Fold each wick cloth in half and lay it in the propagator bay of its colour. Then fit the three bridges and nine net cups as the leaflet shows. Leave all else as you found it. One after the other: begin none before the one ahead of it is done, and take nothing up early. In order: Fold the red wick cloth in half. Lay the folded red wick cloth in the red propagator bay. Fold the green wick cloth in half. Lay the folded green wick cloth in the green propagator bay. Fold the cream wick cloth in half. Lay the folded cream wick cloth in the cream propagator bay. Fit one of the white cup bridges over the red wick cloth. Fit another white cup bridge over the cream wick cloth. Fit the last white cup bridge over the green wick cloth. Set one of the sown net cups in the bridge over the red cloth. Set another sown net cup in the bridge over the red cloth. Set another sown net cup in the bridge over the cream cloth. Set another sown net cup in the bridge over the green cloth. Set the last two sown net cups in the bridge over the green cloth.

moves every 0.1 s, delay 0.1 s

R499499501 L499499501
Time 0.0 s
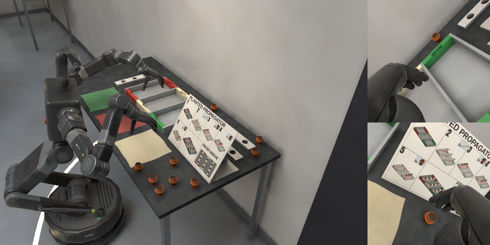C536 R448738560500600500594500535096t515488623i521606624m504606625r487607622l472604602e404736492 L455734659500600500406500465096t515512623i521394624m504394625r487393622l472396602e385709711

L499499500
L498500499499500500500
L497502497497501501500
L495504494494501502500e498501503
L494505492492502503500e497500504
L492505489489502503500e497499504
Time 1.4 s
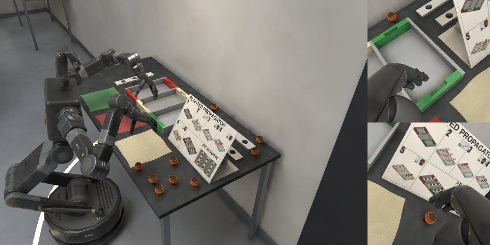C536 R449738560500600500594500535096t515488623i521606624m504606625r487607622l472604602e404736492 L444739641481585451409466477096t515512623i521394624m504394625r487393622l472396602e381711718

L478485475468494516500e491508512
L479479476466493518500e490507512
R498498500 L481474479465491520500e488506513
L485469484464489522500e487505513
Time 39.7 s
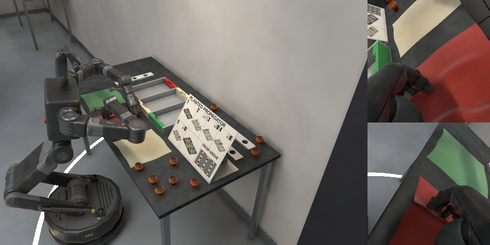C536 R381787646500600501451499587077t514500625i521588626m504597625r487593622l472593608e440743562 L417787665501600499451501587055t515486625i521423626m504409626r488406621l472405607e351738740

Rt504543491i500483497m500490499r500496500l500497501 L500503498t502474490i500519495m500519497r500510500l500510502
R499504501t504531488i500479494m500479497r500491500l501492502 Lt500497499i500513497m500516498r500515500l500515502
R500502499t500505498i500484496m500482498r500486500l501486501 L498501501t498511505i500505500m500512500r500517500l500516500
Rt499491504i500492499m500486499r500483500l500484501 Lt498514507m500504501r500518500l500516500
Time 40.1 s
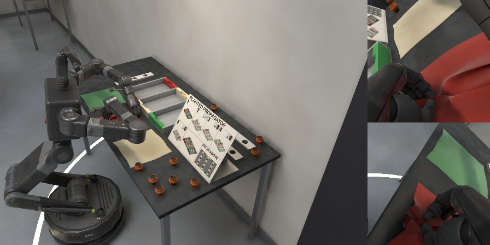C536 R381788647499600502451498587006t518550616i520563623m504579624r487587622l473588609e440744562 L418788664502600498451503587005t518451616i521437624m504426624r488418621l472418609e351738740

Rt498486506i500499501m500494500r500482500l500483500 Lt498513505i500500501r500514500l500512500
Rt498486505i500501501r500485500l500486500 Lt499508503l500508500
Rt499490503m500499501r500490500l500490500 Lt500507502r500504500l500504500
Ri501502501r500494500 Li500499500r500502500l500502500
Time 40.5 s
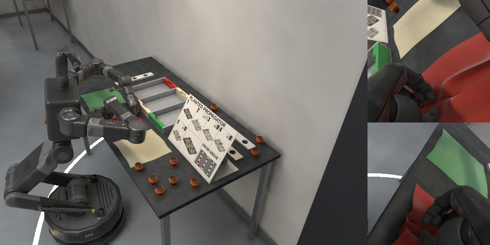C536 R381788647499600502451498587013t516537622i520562624m504569624r487567622l473568610e440744562 L417787664502600498451503587015t516463622i521437625m504428625r488434622l472432609e351738741

Rt500495502 Lt500507502r500502500l500502500
Rt500496501l500499500
Rt500496501i500502501r500498500 Li500499501
Rl500499500 Lt499507502i500499501
Rt500499500i500500501m500499500 Lt500504501i500501500m500501500
Rt500504499i500498500m500498500 Lt500499500i500503499m500503500
Rt501506499 Lt500497499i500504499
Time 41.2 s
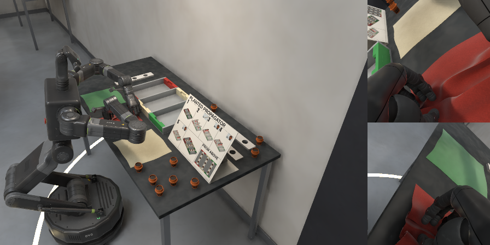C536 R381787647499600502451498587017t515532623i521561624m504568625r487562622l472564610e440744562 L417787664502600498451503587016t516464622i521437625m504428625r488436622l472435609e351738740

Rt501506499i500498500m500498500l500499500
Rt500505499i500497499m500498499r500499500 Lt500497499m500503499r500501500l500501500
Rr500498500l500498500 Lt500498500
Rm500497500 L499502500
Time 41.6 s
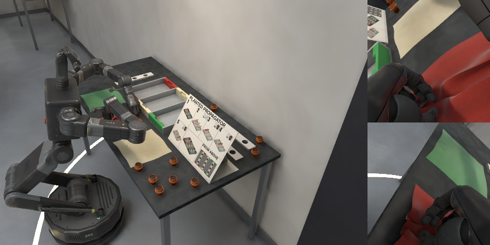C536 R381787647499600502451498587010t516539622i521560624m504566624r487561622l472563609e440744562 L417787664502600498451503587012t516461621i521440624m504430625r488437622l472435609e351738740

Rt500501500i500497500 Li500502500r500501500
R500502498 Lt500498500m500502500l500501500
Rt500501500i500496500r500499499l500499500 L500502500i500503500r500501500
Rt500502500i500496499m500498500r500498500l500498500 Lr500502500l500502500
Lt500498499i499503499m500502500
Rt500502500i500496499m500498500r500498500 Li499503499r500502500
Ri500495499l500499500 Lt500498500
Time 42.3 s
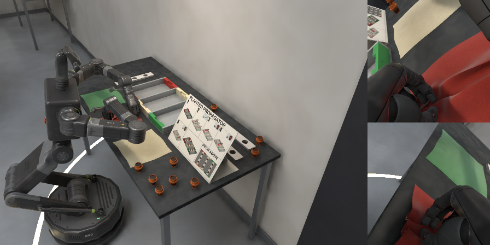C536 R381787647499600502451497587005t516541622i521559625m504564625r487558622l472560609e440744562 L417788664502600498451503587007t515460622i521441625m504433624r488439622l472437609e351738740

Rt500502500m500498500
Rr500498500l500498500
Rt500502499m500497499 Lt501498499i500503499m500501500r500501500l501501500
Rt500503499i500495499r500498500 Lt500498499m500501500
R500502497t500501499i500496499r500499500 L500501499t500499499l500501500
R500500497t500494501i500501500m500502500r500505500l500505500 L499499499t500505501i500498500m500499500r500496500l500496500
R500496497t500486502i500508500m500506501r500509500l500510500 L499496500t499513503i500492501m500497501r500492500l500492500
R500492497t500483503i500511500m500508501r500512499 L500491500t499516503i500489501m500496501r500490500l500491500
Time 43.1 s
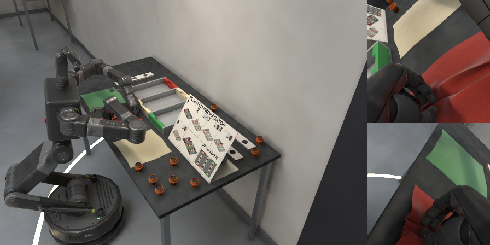C536 R381787647499600502451498587003t515541622i521558625m504561624r487557622l472559609e440744562 L417787664501600498451502587006t516460622i521442624m504434624r488440622l472438609e351738740

R500489497r500509500l501509500 L499488499t499516502i500490501l500493500
R500487497l501506500 L498486499t500508500i500495500
R502487497 L496487500t500502500i500499500
R505487495 L494487503
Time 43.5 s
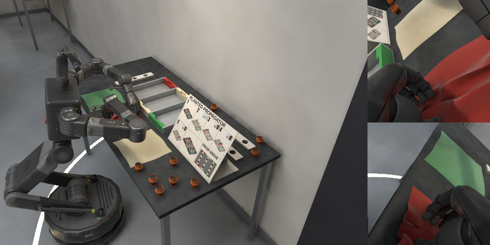C536 R381784646499600502451498587029t515525625i521569625m504569625r487569622l473570610e440741562 L417784664501600498451502587031t515477624i521430625m504431625r488430622l472429609e351737741

R508489491499499500500 L491488506501499501500
R511489488 L487489508
R512490487499499500500 L484490508501499501500
R513491487 L483491509501499501500
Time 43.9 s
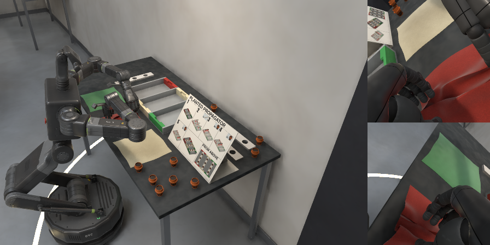C536 R384779643499600501450499587030t515524625i521569625m504569625r487569622l473572610e441738558 L414779667501600499450501587030t515476624i521431625m504431625r488430622l472428609e347735742

R511493489499499499500 L485492508
R509494491 L489494506501500501500
R506496493499500500500 L493496504
R503498496499500500500 L496498502
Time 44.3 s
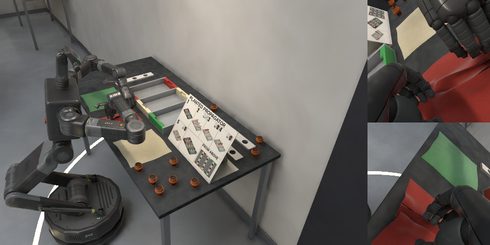C536 R389776639500600500449500586030t515524625i521569625m504569625r487569622l473572610e441736552 L408776670500600500449500586030t515476624i521431625m504431625r488430622l472428609e341733744

hold
L499499499
hold
R499499499
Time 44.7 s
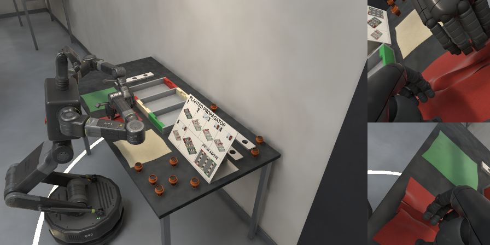C536 R389776638500600499449501586030t515524625i521569625m504569625r487569622l473572610e441736551 L407776671499600500450499586030t515476624i521431625m504431625r488430622l472428609e340733744

Lt500503501i500495502m500498501r500501500
Lt500513502i501484503m500490502r500510495l501505499
Lt500526501i502474501m501477502r501524479l505522490
Lt500531498i502474498m502469500r502529458l507533471
Lt501525497i502479497m502473498r502518453l505527456
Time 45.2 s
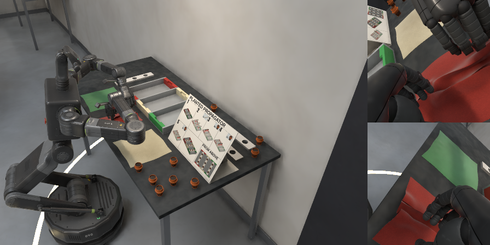C536 R389776638500600499449501586030t515524625i521569625m504569625r487569622l473572610e441736551 L407776671499600500450499586054t515488626i522416628m504421627r488441615l474436607e340733744

Li501488497r501506469l502511462
Lr500500488
Lr500500498l500498494
Lr500500498l500500498
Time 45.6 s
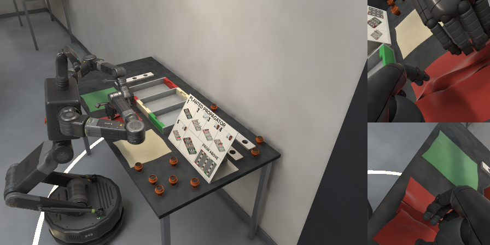C536 R389776638500600499449501586030t515524625i521569625m504569625r487569622l473572610e441736551 L407776671499600500450499586096t516512623i523395624m506394625r490460570l479461562e340733744

Ll500500498
Rt500499500i500502501 Lr500500498
Rt500491501i501511502m500506501r501496497l500499499 Lr500500498
Rt499478501i502520502m501518502r501481485l503486495
Rt500469499i502530499m502530501r502470464l506471480 Lr500500498
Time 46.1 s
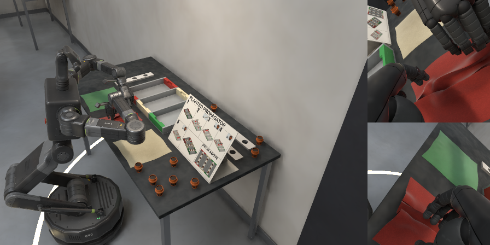C536 R389776638500600499449501586039t515520625i521576627m504572626r488567620l473571609e441736551 L407776671499600500450499586096t516512623i523394624m506394625r490460567l478461559e340733744

Rt500472497i502526497m502530499r502477454l506470463
Rm502521498r502490461l504482458
Rt500492498r501499482l501495473
hold
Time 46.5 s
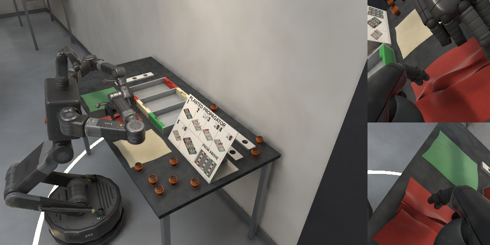C536 R389776638500600499449501586096t515490623i523605624m506605626r490540571l479538568e441736551 L407776671499600500450499586096t516512623i523394624m506394625r490460566l478461559e340733744

Rr500500498
Rr500501496l500500496
Rr500500498l500500498
Rr500500498l500500498
Rl500500499
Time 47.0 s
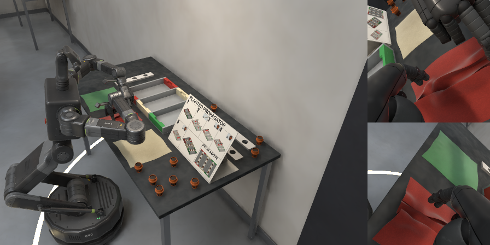C536 R389776638500600499449501586096t515488623i524605624m507607625r490540566l479539561e441736551 L407776671499600500450499586096t516512623i523394624m506394625r490460566l478461559e340733744

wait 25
R502500496t500504501i500497501m500499500 L497500501t499495501i500503501m500501500
R506500493t500512502i500490501m500493500 L494500504t499488501i500511501m500507500
R510501490t500517502i500485501m500488500 L490500508t499484501i500516501m500512500
R512501487t500515501i500487500m500488500 L487500510t500486500i500513500m500512500
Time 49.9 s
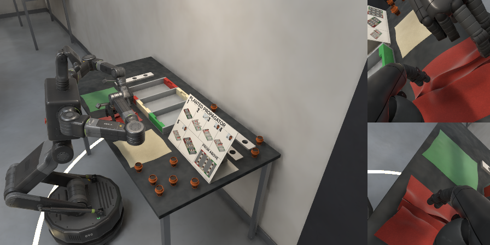C536 R391776637500600499449501586091t515495624i523599626m507603625r490540566l479539560e440736549 L406776672499600500450499586089t515504624i523402625m506398625r490460566l478461559e339733745

R514501485t500511500i500489500m500488500 L484501512t500487500i500511500m500512500
R516501484t500510500i500488500m500488500 L484502512t500486500i500512500m500512500
R517502486t500511500i500488500m500488500 L484502511t500493500i500512500m500512500
R517503489t500505500i500495500m500488500 L484502508t500494500i500505500m500512500
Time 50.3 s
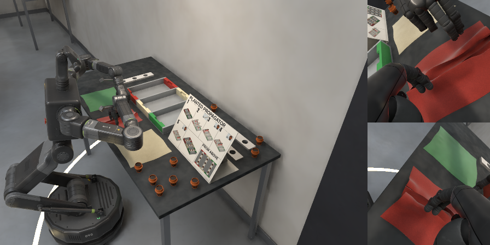C536 R397777631500600499449501586059t515510625i523583626m507587625r490540566l479539560e439737541 L400777677499600500450500586057t515487624i523418625m506414625r490460566l478461559e331733746

R516503493499500499500t500503500i500496500m500495500 L484503504502499501500t500497500i500504500m500505500
R516504498498499498500t500502500m500495500e500496499 L485503500503499501500m500505500
R516504502497499498500t500498500i500499500m500499500 L485504496504499502500t500497500i500503500e494496501
R516504505497499498500t501509499i500495500m500494499r500501499l500500499 L485504494504499502500t501487498i500508499m500508498r500499498l501500498
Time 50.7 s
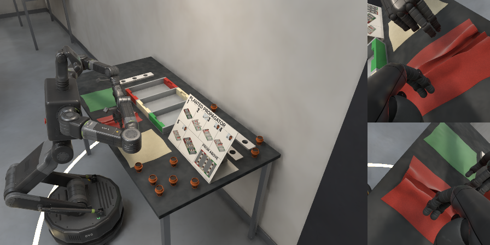C536 R404779629502600497449503586047t515515625i523577625m506578626r490540566l479539560e437737536 L394779679499600503449497586046t515484624i523423625m506422625r490460566l478461559e324733747

R516503507497499498500t500502500i500499500m500498500r500501500 L485504492503498502500t500497500i500502500m500502500r500499500l501500500
R515504507497498498500t500509499i500495499m500495499 L486504492503498502500t500502500i500498500m500499500
R513504506497498498500t500498500i500502500m500501500r500500501 L488504493503499502500r500500501
R511505504497499498500t500498500 L490505494503499501500l500500501
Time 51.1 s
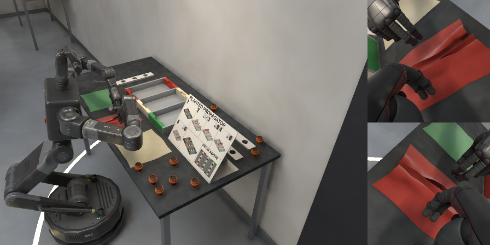C536 R410781632504600493447508585038t515521624i523574625m506574625r490541566l478539559e438736540 L389781676496600507447492584040t515480624i523425625m506425625r490459566l479461559e323732747

R507505502l500500501 L492505495502499501500
R503505501 L495505497
R500505500 L498505498
R500505499 L500505499
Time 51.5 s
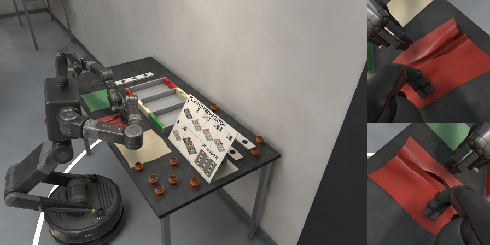C536 R413783633505599491447511584043t515518624i523576625m506576625r490540566l478539560e439737543 L386783675494599509446489584044t515483624i523424625m506424625r490460566l479461560e323733747

R500504499 L500504499
R500503499 L499503499
R499502499 L499501499
hold
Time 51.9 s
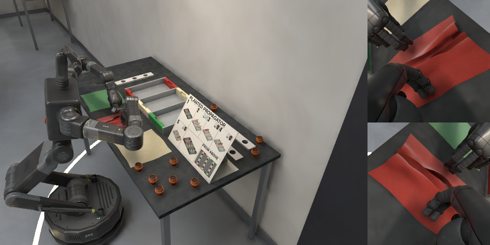C536 R413785633505599491447510584043t515518624i523576625m506576625r490540566l478539560e439738542 L386785675494599509446489584044t515483624i523424625m506424625r490460566l479461560e323733747

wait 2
L500500500
R500501499 L499501500
R500502499 L499502499
R500503499 L499502499
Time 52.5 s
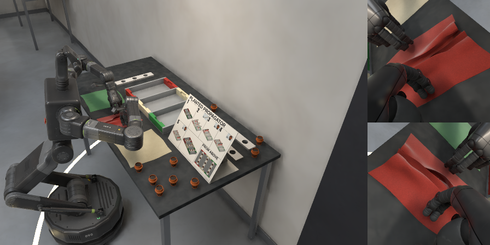C536 R413785633505599491447510584043t515518624i523576625m506576625r490540566l478539560e439738542 L386786675494599509446489584044t515483624i523424625m506424625r490460566l479461560e323733747

R499502499 L499502499
R499502499 L499502499
R499502499 L499502499
hold
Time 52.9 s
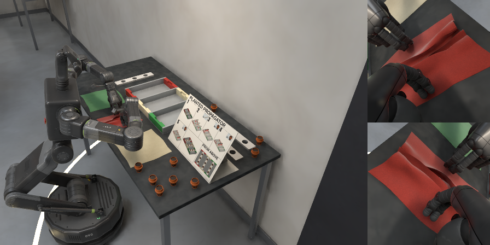C536 R413786633505599491447510584043t515518624i523576625m506576625r490540566l478539560e439739542 L386786675495599509446489584044t515483624i523424625m506424625r490460566l479461560e323734747

R500501498
L499501500i501500501
Ri501500500
Ri501500500 Lm500499501
Li501499500
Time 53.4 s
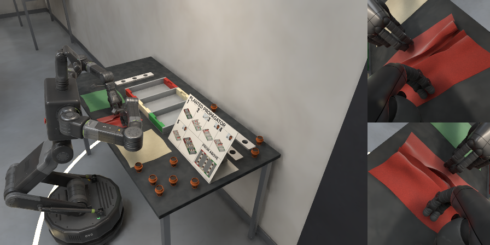C536 R413787633505600492447510584043t515518624i524576625m506576625r490540566l478539560e439739542 L386786675495600509446490584043t515483624i524424626m506424625r490460566l479461560e323734747

hold
R500501498 L498501501
R501501497 Li500499500
R501500495m500501501 L497500503
R502500494 L496500504
R502501493 L496500504m500501499
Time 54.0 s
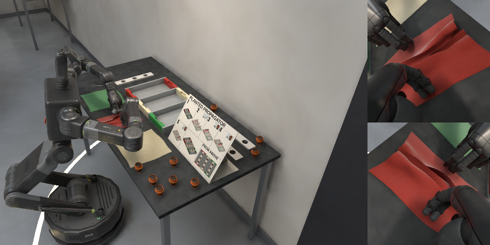C536 R413786633505600492447510584044t515518624i524578625m506576625r490540566l478539560e438739542 L386786676495600509446490584045t515483624i524423625m506422626r490460566l479461560e322734747

R503501493m500499500 L496500504m500503499
R503501493 L496500505
R504500492m500496499 L496500505i500502500
R504500492m500495499 L496500504
